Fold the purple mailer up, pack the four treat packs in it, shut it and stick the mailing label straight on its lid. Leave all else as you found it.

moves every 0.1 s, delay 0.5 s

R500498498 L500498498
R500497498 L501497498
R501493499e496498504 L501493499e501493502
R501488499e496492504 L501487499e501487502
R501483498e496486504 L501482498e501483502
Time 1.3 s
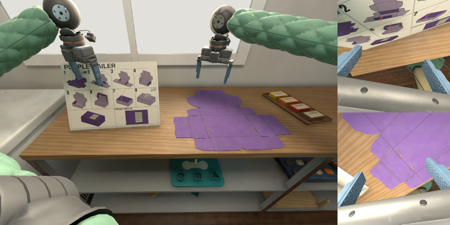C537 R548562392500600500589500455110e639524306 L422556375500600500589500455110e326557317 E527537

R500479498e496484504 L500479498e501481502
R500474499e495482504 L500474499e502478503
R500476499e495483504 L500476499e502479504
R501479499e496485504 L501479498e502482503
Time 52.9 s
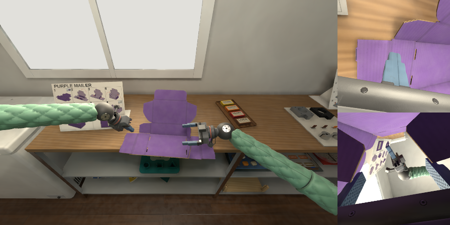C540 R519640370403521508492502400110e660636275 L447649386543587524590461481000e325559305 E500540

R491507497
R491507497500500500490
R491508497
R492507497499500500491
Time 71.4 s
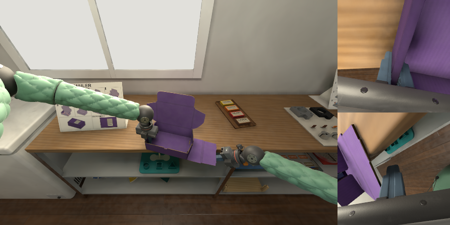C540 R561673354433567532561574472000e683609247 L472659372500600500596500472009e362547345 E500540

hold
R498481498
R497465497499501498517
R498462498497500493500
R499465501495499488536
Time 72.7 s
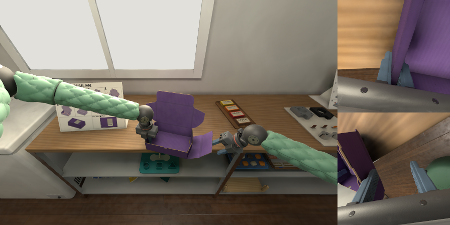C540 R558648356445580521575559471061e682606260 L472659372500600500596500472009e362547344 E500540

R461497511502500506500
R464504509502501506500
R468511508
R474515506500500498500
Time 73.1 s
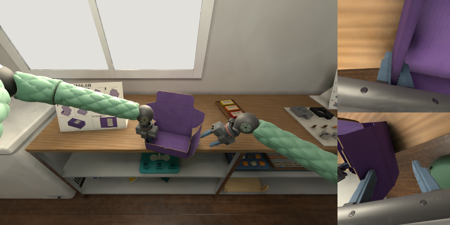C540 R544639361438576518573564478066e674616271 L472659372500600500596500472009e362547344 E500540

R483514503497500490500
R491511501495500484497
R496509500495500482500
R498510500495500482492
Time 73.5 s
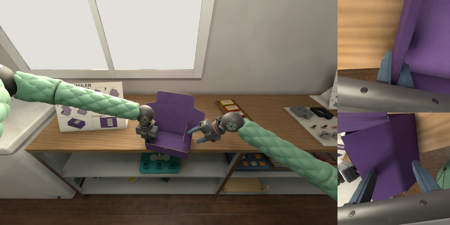C540 R529641365433571520568570480066e663628279 L472659372501600500596499472009e362547344 E500540

R499511499495500481500
R499512499495500481490 L500502498
R500513499495500481500
R500515498494500482492
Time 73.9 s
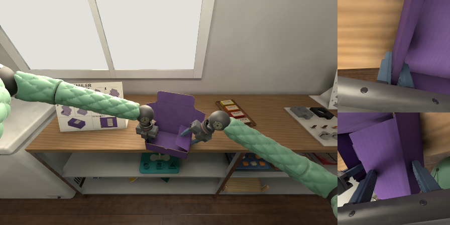C540 R524646367445582516579557477066e657631288 L472659372500600500596500472009e363547344 E500540

R503519498494500482500
R504522497495500483493e481498522
R504515498497500488496e489494517
R502508498498500494480e495493511
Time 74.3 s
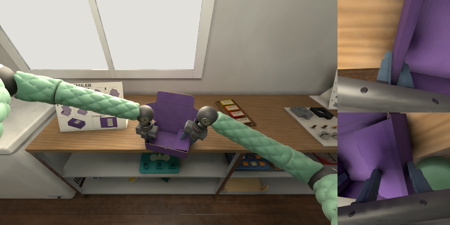C540 R525650367470595509591531473049e649629301 L472659372499600500596500472009e363547344 E500540

R505501497e501493504
R508497497500501499473
R509496497
R506496497
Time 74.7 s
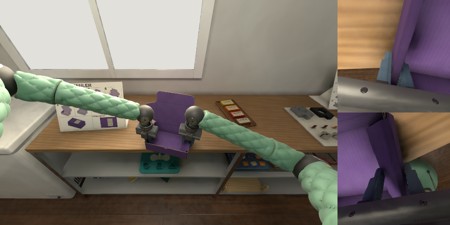C540 R526656366496600501596504472036e641627313 L472659372500600500596500472009e363547344 E500540

R503497498500500500493
hold
R500498499500500499494
R500498499500500499497
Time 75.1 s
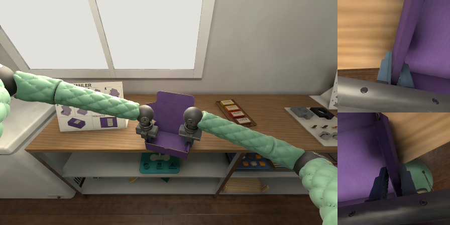C540 R528657365500600500596500472018e641624315 L472659371500600500596500472009e363547344 E500540

hold
hold
hold
hold
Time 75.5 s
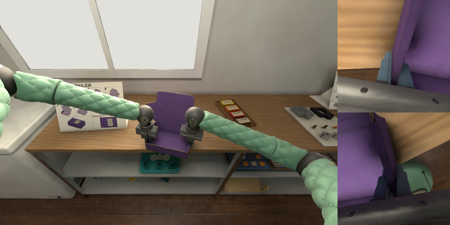C540 R529657365499600500596501472010e643624313 L472659371500600500596500472009e363547344 E500540

hold
R501494501 L501497500
R502491504 L503492502500499501500e505496504
R507491513500498501500 L507491507500498501500e512494508
R514493522500496501500 L513493512500496501500e516498511
R520495532500494501500 L519496518501494501500
R523497538500493501500 L523498523501493500500
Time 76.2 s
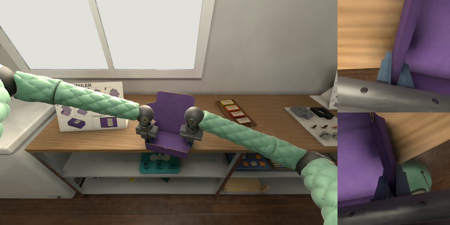C540 R530656365501600500596499472009e642624314 L472659371500600500596500472009e363547344 E500540

R524497541501493501500 L525498525501493500500
R524498540501493501500 L525499524501493500500
R523498538500494500500 L524499522501493500500e530505516
R520498535500494500500 L522499521501494500500
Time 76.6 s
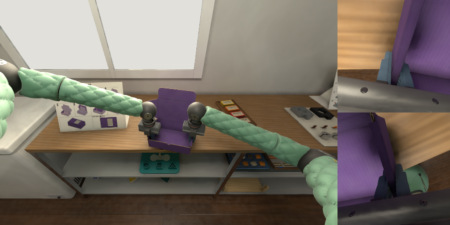C540 R534654372500600500597500477009e644621315 L476656376500600499597500477009e366545346 E500540

R518498532501495501500 L519499519501495500500
R515499527500496501500 L516500516501495500500
R510502519500497500500 L511504511501497500500
R505507511 L506509506501499501500
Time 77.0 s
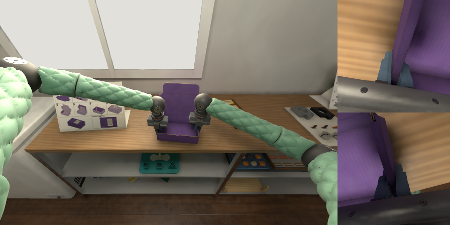C540 R545654390500600500599500489009e646615316 L487656386500600499599500489009e376547351 E500540

R502509504500500501500 L502510502
R500508500 L500507500
R499507499
R499510499 L499505499
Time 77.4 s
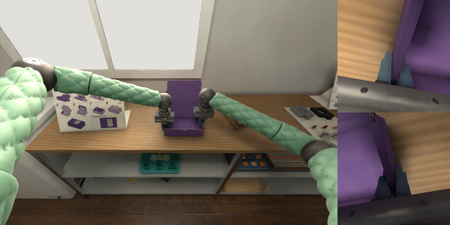C540 R552655403500600500600500497009e646612318 L495657395500600499600500498009e385549356 E500540

R499512499 L499505499500500500500
R499514499
R499515499
hold
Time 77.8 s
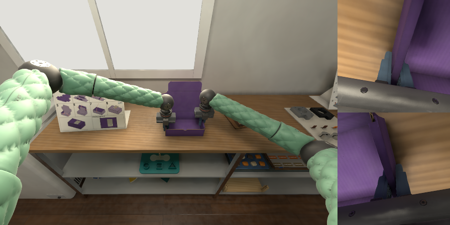C540 R554658406500600500600500499009e645613319 L496660397500600500600500498009e389551358 E500540

hold
R499511498500501500500
hold
hold
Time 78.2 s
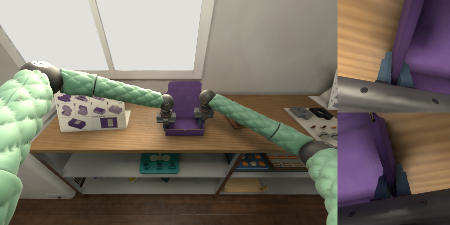C540 R554659407500600500600500499010e645613320 L497660398500600500600500499009e389552359 E500540

hold
R499505498499500500500 L500503499
R499501498499499500521 L501501499500500500521
R499500499
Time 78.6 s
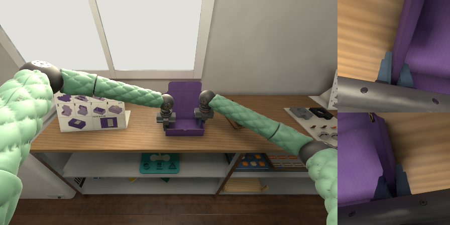C540 R554659407500600501600500499010e645614320 L497660398500600500600500499009e389552359 E500540

R499500498
L499498498
hold
hold
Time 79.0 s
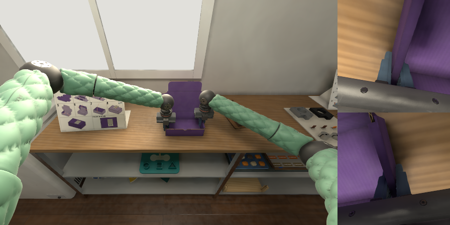C540 R554659407500600500600500499010e645613320 L497660397500600500600500499009e389552359 E500540

R499495499 L499495498
R500479500e499493508 L499479499e502491501
R500461499e500486511 L499461500e499481499
R500457499 L499455504e498480498
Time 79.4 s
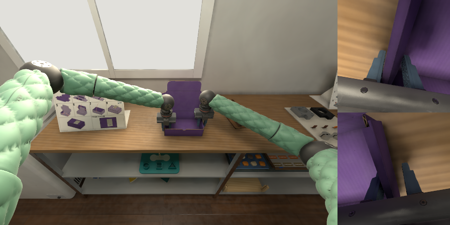C540 R554660405500600500600500500031e645613318 L497661396500600500600500499030e389551357 E500540

R500466499 L497464508e500487499
R507481500 L490480520e501497500
R514494502 L484494530
R512505501 L487505522
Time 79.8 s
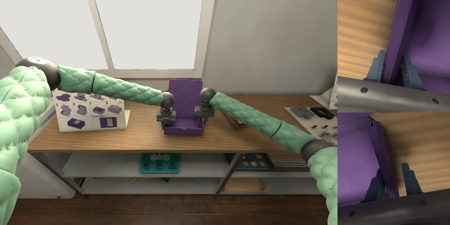C540 R554650405500600500600500500031e647609319 L497651396500600500600500499030e387545356 E500540

R505510500 L493511507
R506513499 L493514500
R505516499 L493516500
R505515500 L493515501
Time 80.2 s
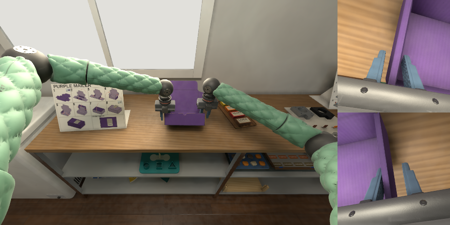C540 R556641406500600500600500500031e648605321 L494641403500600500600500499030e386540356 E500540

R505513500 L493513501
R506508499
L493503499
hold
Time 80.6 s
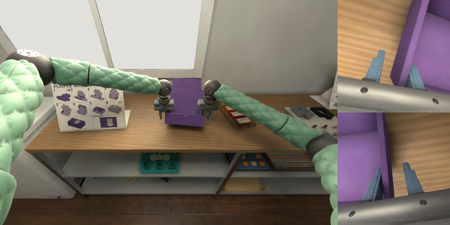C540 R557645406499600500600501500033e648606320 L494645407500600500600500498033e387543357 E500540

hold
R504504497 L493504495
R504507496 L493508491e501508501
R504508495 L493510490e501508501
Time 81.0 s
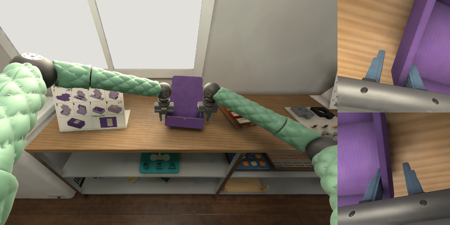C540 R557648406499600500600501499033e648608319 L494649407500600500600500498033e387545357 E500540

R504507496 L494510490e501509501
R503508496 L494511489e501511501
R503507496 L494511489e502510501
R503506495 L494511488e502509501
R502506495500500500500 L494511488
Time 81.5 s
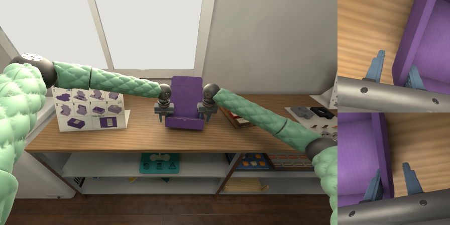C540 R557651405499600500600501499033e648609318 L494651404500600501600500498032e387546356 E500540

R502505495 L495510489
R502505495 L495510489
R502502497 L495507493
hold
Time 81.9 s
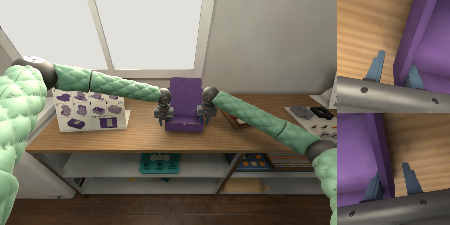C540 R557653403500600500600500499032e649610317 L494654400500600500600500498032e386547356 E500540

hold
R504501499 L494504498
R505503499500501500500 L493504499
R505506499 L493506499500501501500
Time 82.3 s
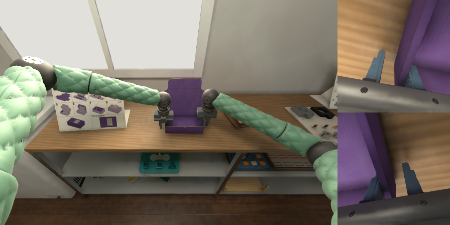C540 R556656402499600501600501499032e649611316 L493657397501600500600499498032e385548356 E500540

R505509499e498501500 L494509499
R505511499 L494512499
R506512499 L493513499
R505510499 L493511499
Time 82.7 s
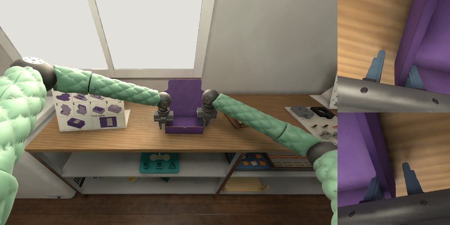C540 R556656402499600501600501499033e649611316 L493657397500600500600500499032e385548356 E500540

hold
hold
hold
R501504499 L497504499
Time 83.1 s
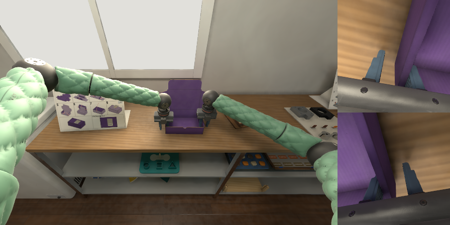C540 R557658403499600501600501499033e649612316 L493659398500600500600500498033e386550357 E500540

R497502498 L501503499
R495501498 L504501499
R493498499 L506498498500500500500
L504496498
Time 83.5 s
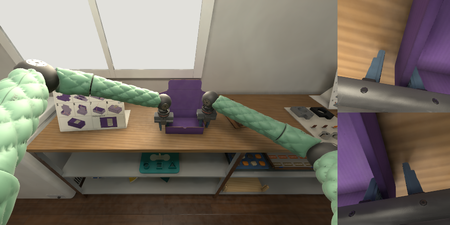C540 R557659402499600501600501499033e649612316 L493660397500600500600500498032e386550357 E500540

hold
hold
hold
R499499499
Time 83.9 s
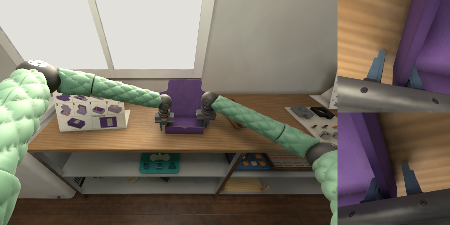C540 R556660402499600500600501499031e649612316 L494661397500600500600500498030e387551357 E500540

hold
L498499499
L497499498
hold
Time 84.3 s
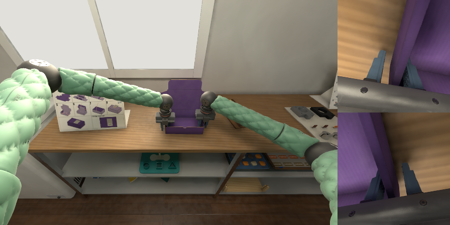C540 R554659402499600500600501499031e648612316 L495660397500600500600500498030e388550357 E500540

hold
hold
R498479499500500499500 L500480500e500493500
R497460500 L500460500e499483499
R498455501500501499500 L499453503e498479498
